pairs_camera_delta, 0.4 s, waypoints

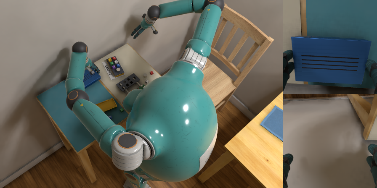R 12 -390 1575, -23 12 97, -77 59 -26, 126, tips 0 -75 145, 12 74 146, -12 74 146. L -302 -95 1449, -5 51 86, -76 55 -36, 126, tips 0 72 145, 12 -71 147, -12 -71 146. Base. Camera 1249, 7 -51 -86

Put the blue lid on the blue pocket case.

R: position x=+0 y=+0 z=+0 index index_x=+0 index_y=+1 index_z=+0 middle middle_x=+0 middle_y=+0 middle_z=+0 | L: position x=+0 y=+0 z=+0 grip=+1 thumb thumb_x=+0 thumb_y=+3 thumb_z=+0 index index_x=+0 index_y=-3 index_z=+0 middle middle_x=+0 middle_y=-3 middle_z=+0 | base forward=+0 left=+0 turn_left=+0.0
